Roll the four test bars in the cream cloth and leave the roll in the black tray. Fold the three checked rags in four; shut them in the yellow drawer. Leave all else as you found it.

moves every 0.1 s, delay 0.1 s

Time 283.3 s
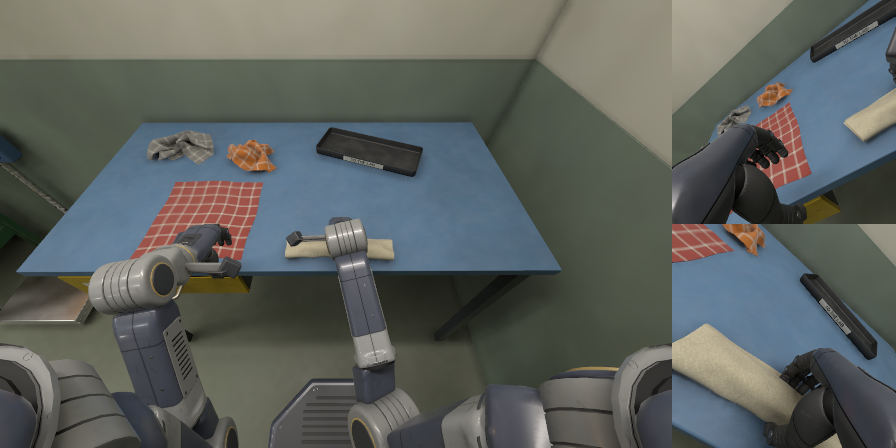C552 R501646345500600502499498600051t515515625i521580626m504582625r487579622l473582609e520625248 L438621322499599517508517402060t515491624i521416625m504416625r487415621l472413609e449633238 E500552

Rt500504500i500495500m500495500r500495500l500496500
Rt500504500i500494500m500495500r500495500l500496500
Rt500504500i500494500m500495500r500495500l500496500
Rt500505500i500494500m500495500r500494500l500496500
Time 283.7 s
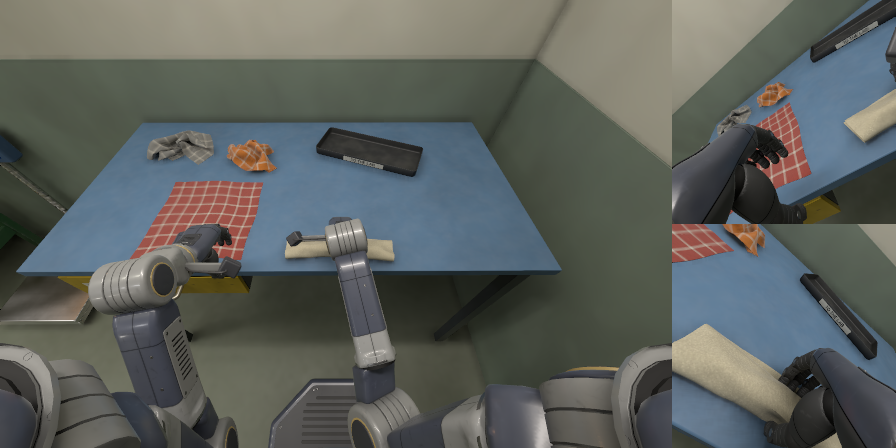C552 R501646345500600502499498600044t515517625i521576626m504576626r487574622l473576609e520625248 L438621322499599517508517402060t515491624i521416625m504416625r487415621l472413609e449633238 E500552

Rt500506500i500493500m500494500r500494500l500496500
Rt500502499i500492499m500494499r500494500l499496500
Ri500492499m500494499r500493499l499496500
Ri500492499m500494499r500493499l500495500
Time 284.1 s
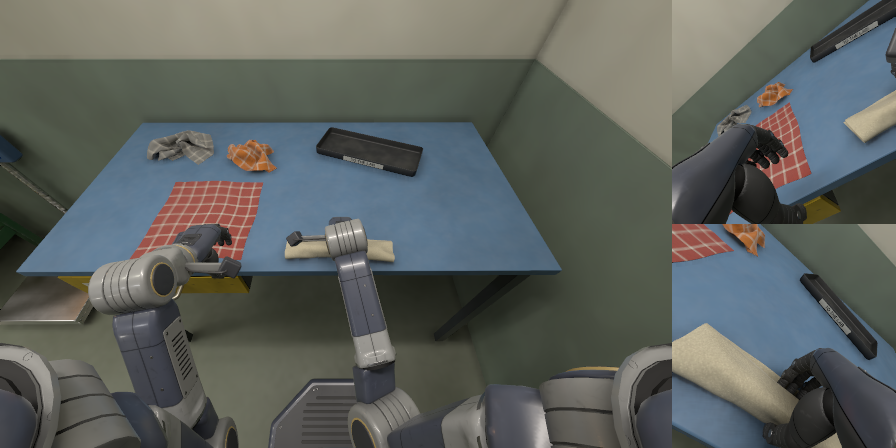C552 R501646345500600502499498600042t515514625i521571626m504570625r487569622l472571609e520625248 L438621322499599517508517402060t515491624i521416625m504416625r487415621l472413609e449633238 E500552

Rt500503500m500495500r500493499l500495500
Rt499503500i500493500m500495500l500494500
Ri500493500m500495500r501494500l500495500
Ri500492500m500494500r501494500l500494500
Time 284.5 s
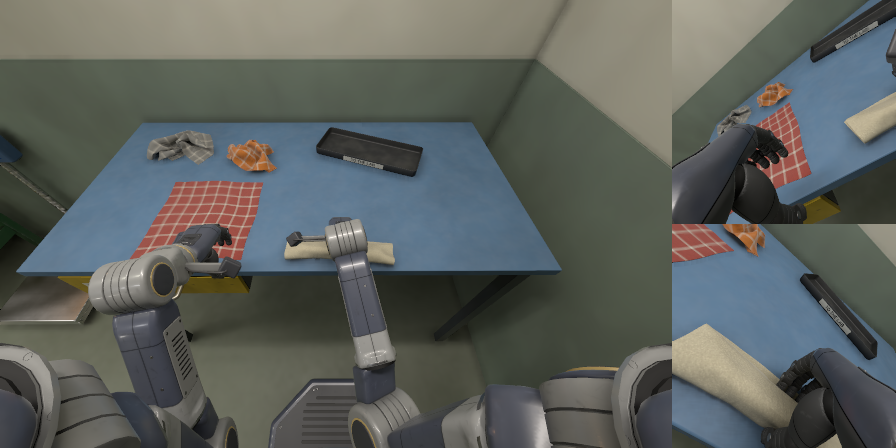C552 R501646345500600502499498600042t516509625i521567626m504566626r487564622l472565609e520626248 L438621322499599517508517402060t515491624i521416625m504416625r487415621l472413609e449633238 E500552

Rt499504500i500490499m500494500r501493499l500494500
Ri500495498m500493499r500492499l500494500
Rt500504500m500493499r500493499l500494500
Rt500503500m500493499r500493499l500494500
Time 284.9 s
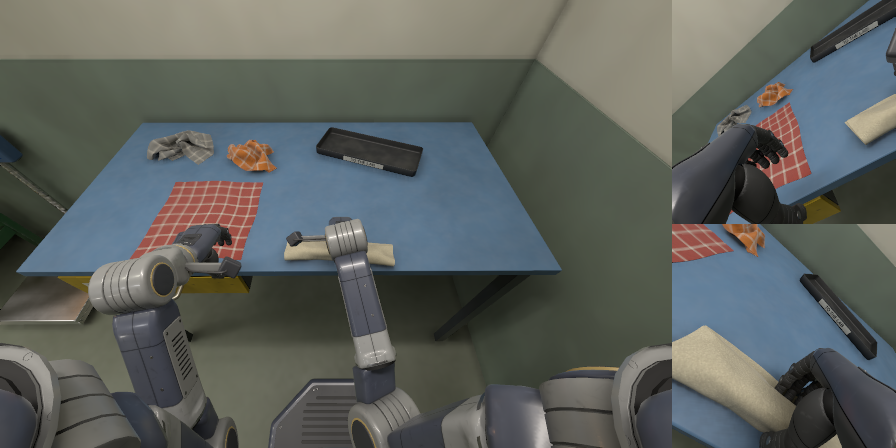C552 R501646345500600502499498600042t515505625i521563626m504561626r487559623l472557610e520626248 L438621322499599517508517402060t515491624i521416625m504416625r487415621l472413609e449633238 E500552

Rt499503500m500493499r500492499l500494500
Ri499500500m500492499r500493499l500494500
Rt499504500i500501500m501492499r501492499
Rt499506500m501496498r501497499l500500499
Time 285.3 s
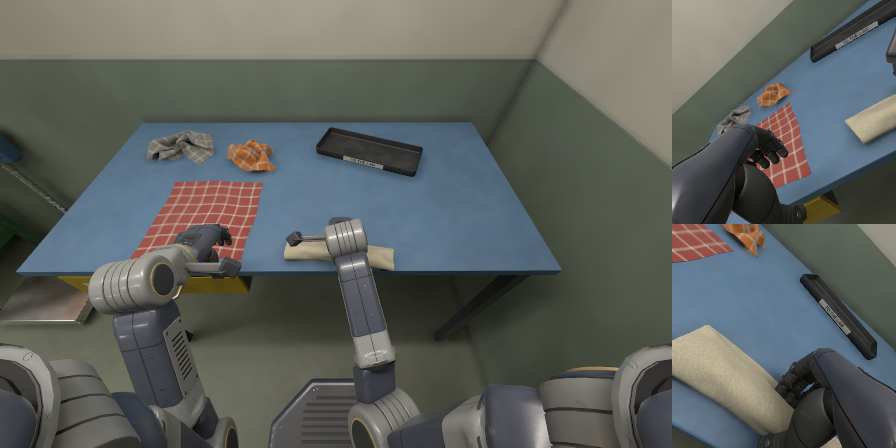C552 R501646345500600502499498600043t516501624i521561625m503556627r486554623l472550610e520626248 L438621322499599517508517402060t515491624i521416625m504416625r487415621l472413609e449633238 E500552

Rt499516500i500495499m501495497r501499499l500505499
Rt499525499i499491498m500493496
R500499499t500530497i499489496m501490495
Rt500532497i499487496m501488495r500496499l500499501
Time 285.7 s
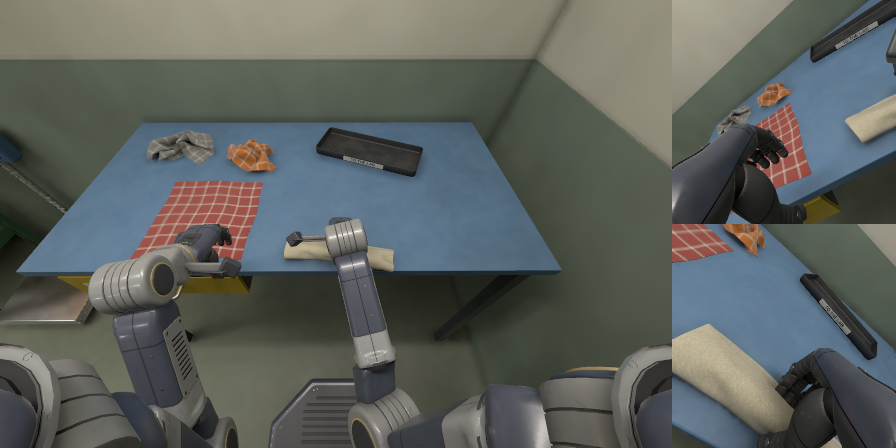C552 R501646345500600502499498600041t517503624i521561625m503557627r487554623l472554609e520626248 L438621322499599517508517402060t515491624i521416625m504416625r487415621l472413609e449633238 E500552

Ri500486496m501487495r500495499l500497500
Rt499532496m500486495r501494499l500496500
Ri500486495r502493497
Rt498533496i499485495m501486494r502492497
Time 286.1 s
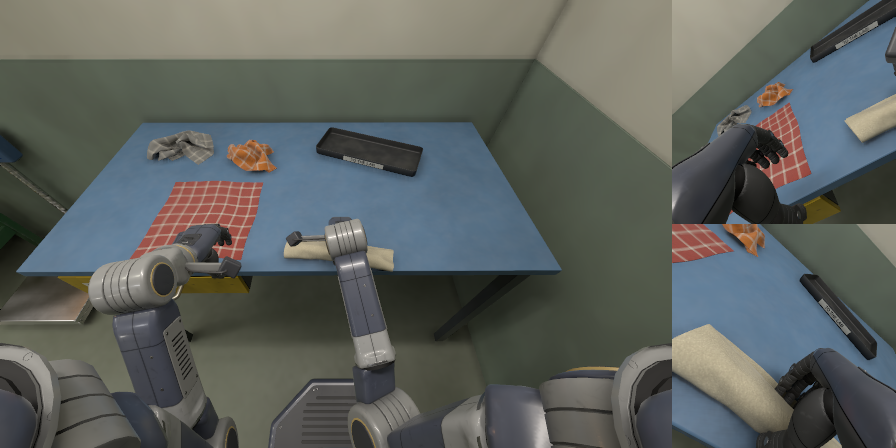C552 R501646345500600502499498600040t519503624i521560626m503556628r487553624l472551609e520625248 L438621322499599517508517402060t515491624i521416625m504416625r487415621l472413609e449633238 E500552

R501498499t498534496i499484495m502486494l500498500
R501496499m503486494r501494497
R500495500t498535496m503485494r501494497
R500493500i499484494
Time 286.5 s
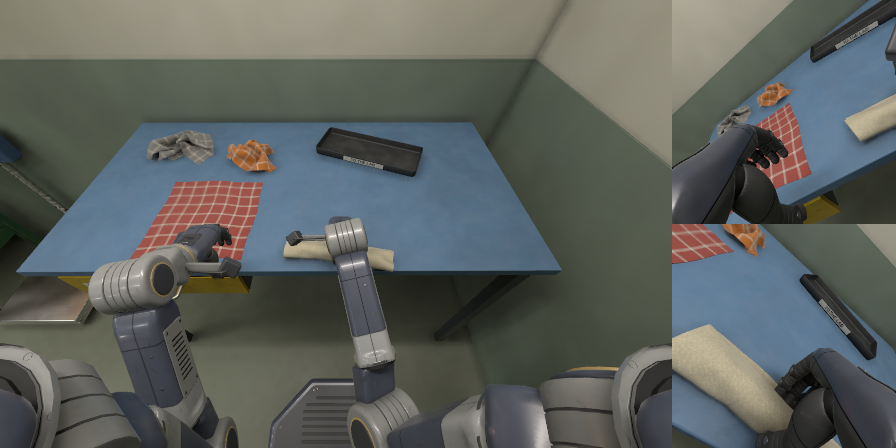C552 R501645345500600502499498600040t519502624i521559626m504556628r487552623l472549609e520625248 L438621322499599517508517402060t515491624i521416625m504416625r487415621l472413609e449633238 E500552

R501492501
R501491501t497537495i499483494m500485493
R500490501
R501490501
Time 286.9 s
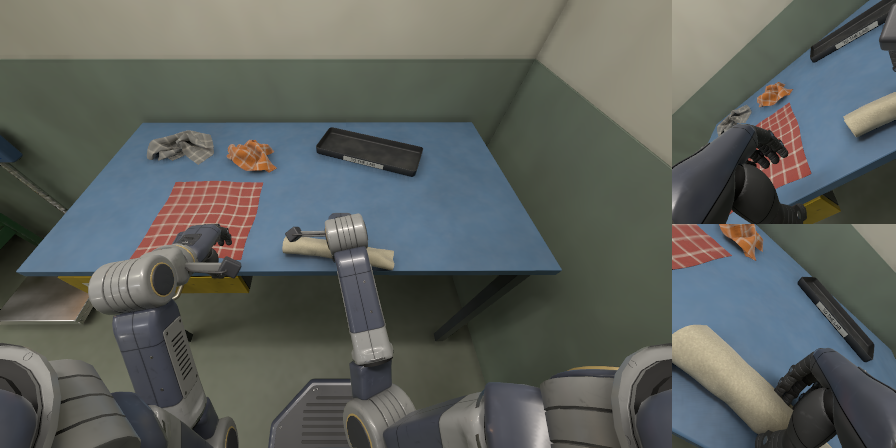C552 R501643345500600502499498600040t520502624i522559626m505555629r487552623l472548609e518624249 L438621322499599517508517402060t515491624i521416625m504416625r487415621l472413609e449633238 E500552

R501491502
R501490503i498483494
R502488505t498538495i498482494
R503487506
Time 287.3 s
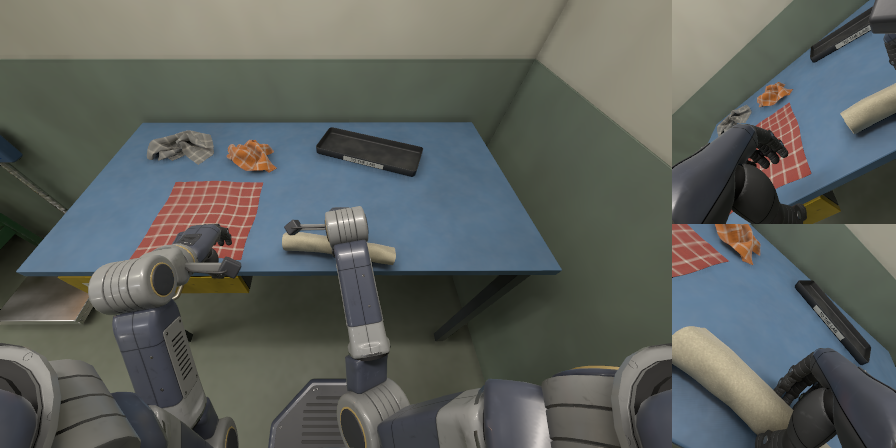C552 R501639347500600502499498600040t520502624i521559627m504555629r487552623l472548609e516623251 L438621322499599517508517402060t515491624i521416625m504416625r487415621l472413609e449633238 E500552

R502487507
R502487507i499481493
R501491503
R501496500
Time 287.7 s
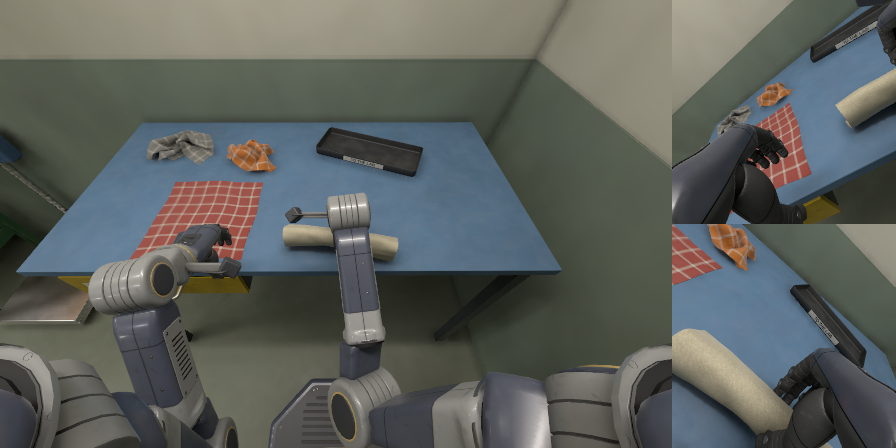C552 R502634350500600502499498600040t520502624i522558627m504555629r487552623l472548609e512620255 L438621321499599517508517402060t515491624i521416625m504416625r487415621l472413609e449633238 E500552

R501498499
hold
hold
Rt498538495
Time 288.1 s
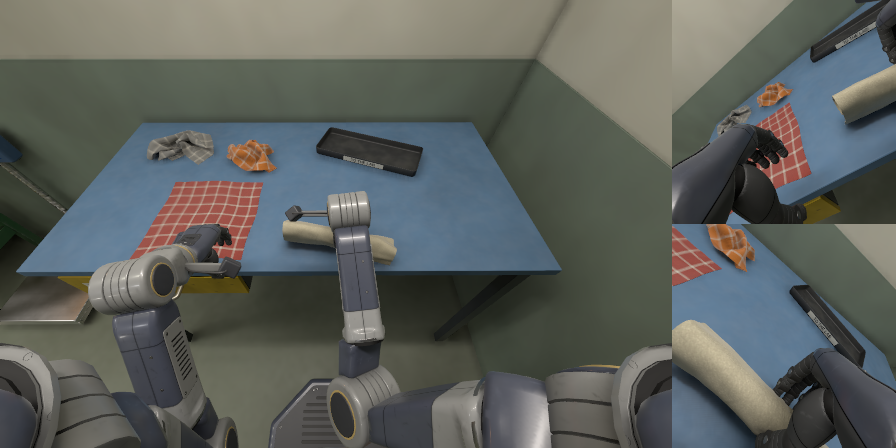C552 R502633350500600502499498600039t519503624i523558627m504556629r488549622l472548609e512620256 L438621321499599517508517402060t515491624i521416625m504416625r487415621l472413609e449633238 E500552

hold
hold
hold
hold
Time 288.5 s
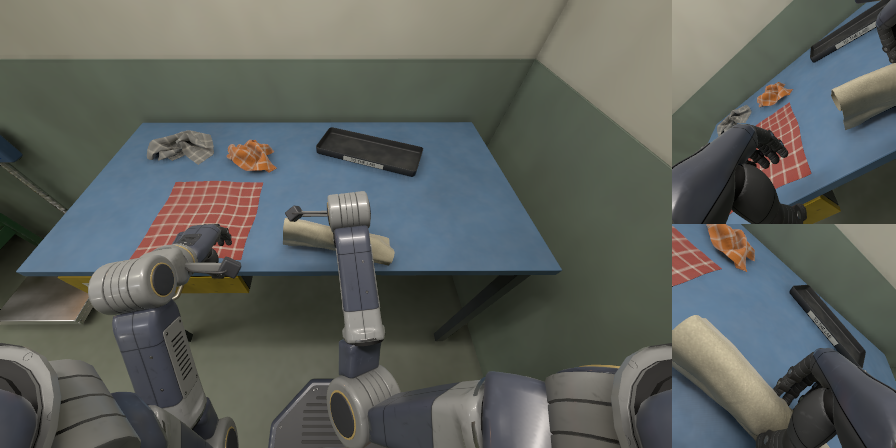C552 R502634350500600502499498600039t519503624i523559627m504556629r488547621l472548609e512620256 L438621321499599517508517402060t515491624i521416625m504416625r487415621l472413609e449633238 E500552

hold
hold
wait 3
R501494503
R501490507
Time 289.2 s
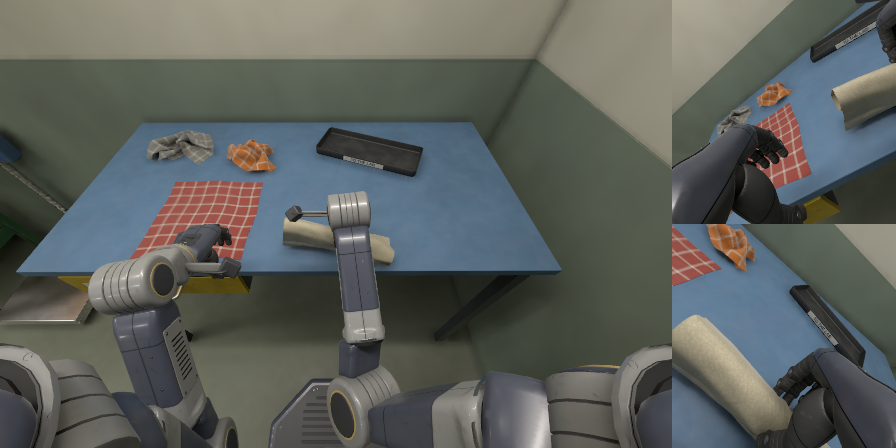C552 R502633351500600502499498600039t519503624i523558627m504556629r488547621l472548609e512620256 L438621321499599517508517402060t515491624i521416625m504416625r487415621l472413609e449633238 E500552

R500489508
R500489508
R500489508
R501490508
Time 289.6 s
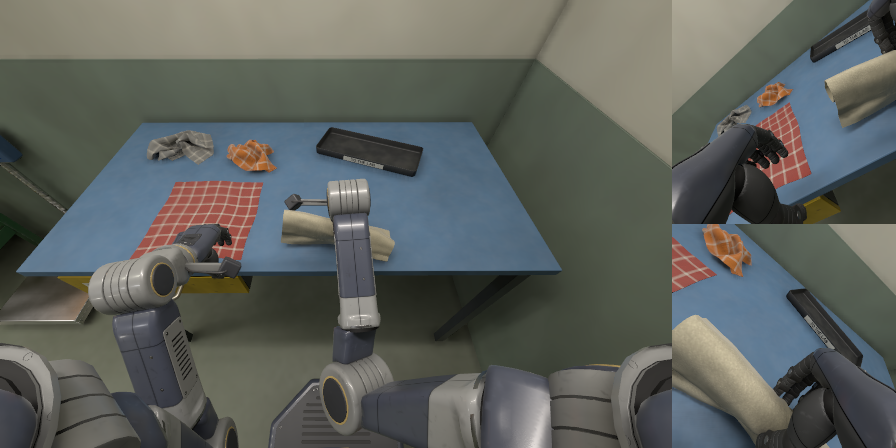C552 R502629355500600502499498600039t519503624i523559627m504556629r488547621l472548609e509617260 L438621321499599517508517402060t515491624i521416625m504416625r487415621l472413609e449633238 E500552

R501493504e494492506
hold
R500498499500500500500
hold
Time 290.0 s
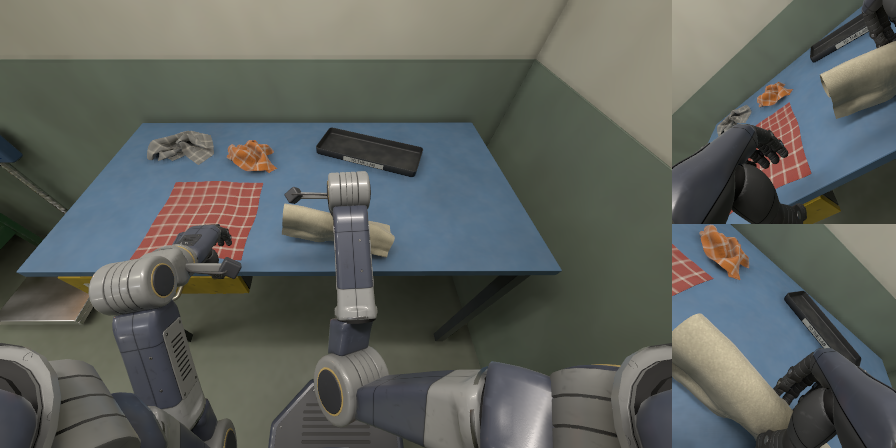C552 R502628356500600502499498600039t519503624i523559627m504556629r488547621l472548609e507614262 L438621321499599517508517402060t515491624i521416625m504416625r487415621l472413609e449633238 E500552

hold
hold
hold
hold
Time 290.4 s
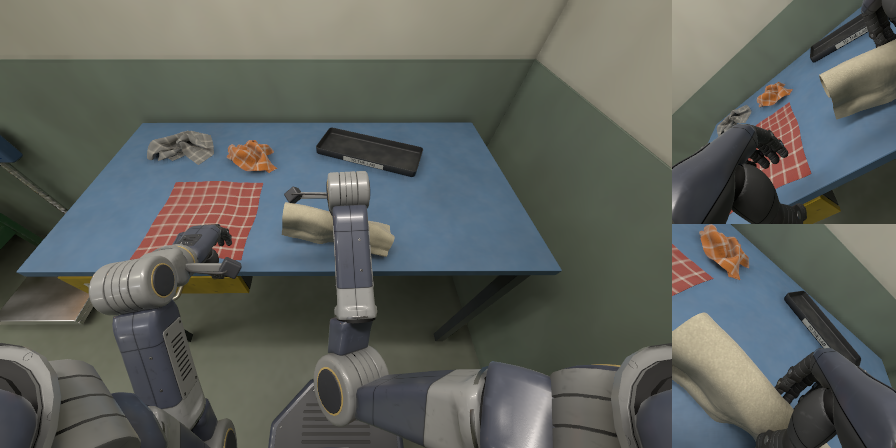C552 R502628357500600502499498600039t519503624i523559627m504556629r488547621l472548609e507614262 L438621321499599517508517402060t515491624i521416625m504416625r487415621l472413609e449633238 E500552

hold
hold
hold
R503490502500501499500
R505482505500502497500
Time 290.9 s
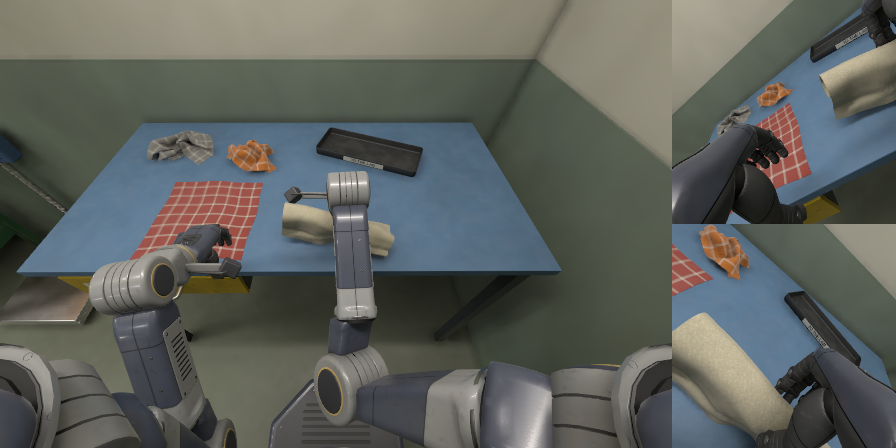C552 R502628357500600502499498600039t519503624i523559627m504556629r488547621l472548609e507614262 L438621321499599517508517402060t515491624i521416625m504416625r487415621l472413609e449633238 E500552

R506480507501502497500
R506482508501502497500t498538494
R508485509501502497500
R509488510500502497500i497480493
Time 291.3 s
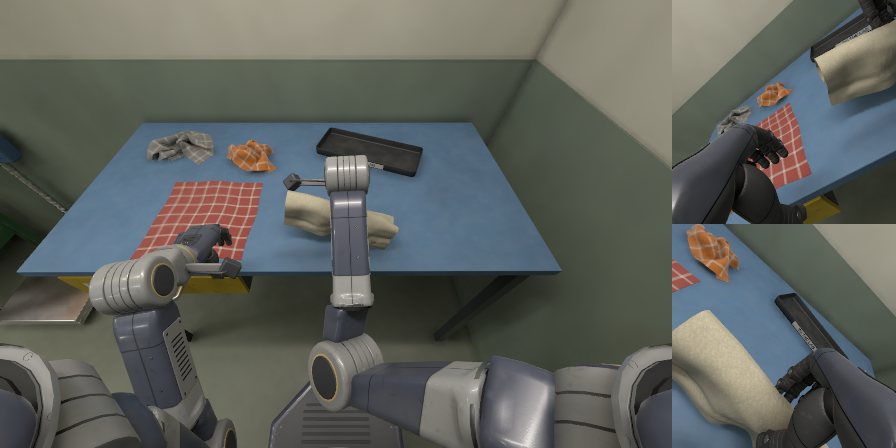C552 R504620360505600503502497600039t519504624i523559627m504556629r488547621l472548609e504610267 L438621321499599517508517402060t515491624i521416625m504416625r487415621l472413609e449633238 E500552

R510491511501502498500
R511494511501502498500t499537494
R513495512501503498500
R514495513501503499500t499538494i496479492
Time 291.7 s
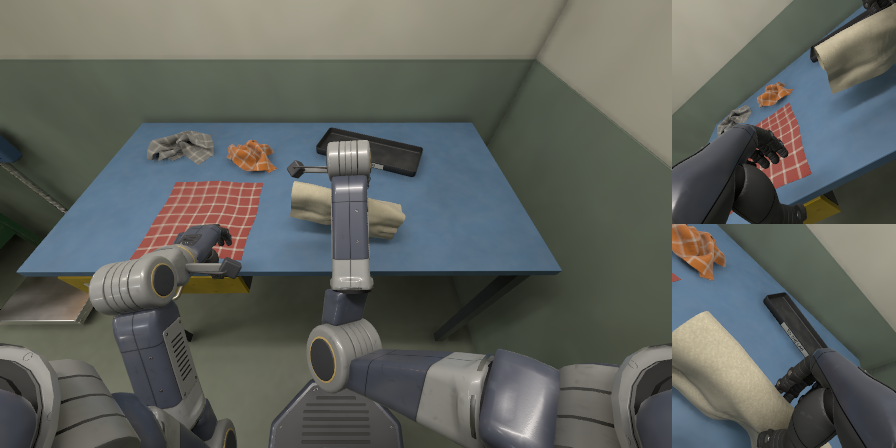C552 R508617365509600503505496600038t518505624i524559628m504557630r488547621l472548609e504607272 L438621321499599517508517402060t515491624i521416625m504416625r487415621l472413609e449633237 E500552

R516495513501503499500
R518495514501503499500
R519496515501503498500m501483492
R520496516502503498500e503493514
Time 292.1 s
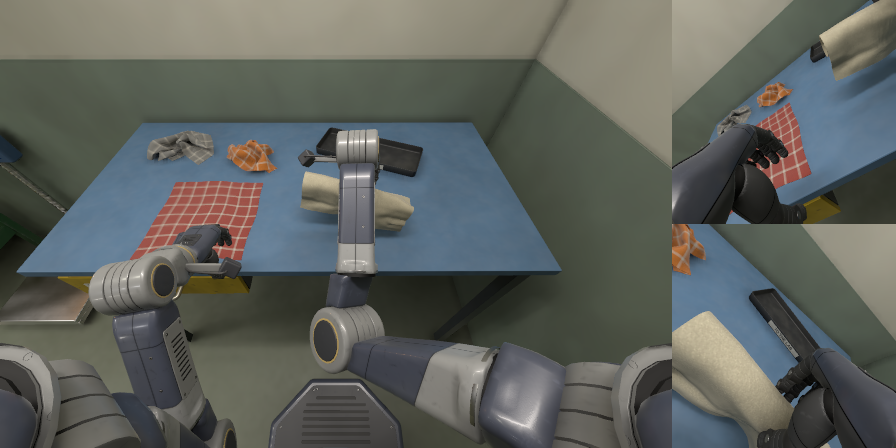C552 R515615372511599504510495599038t518505624i523559628m504557630r488547621l472548609e505605277 L438621321499599517508517402060t515491624i521416625m504416625r487415621l472413609e449633237 E500552

R522496517502502499500e504492515
R524496518501502499500e506492517
R525497519501503498500
R526497519501503498500
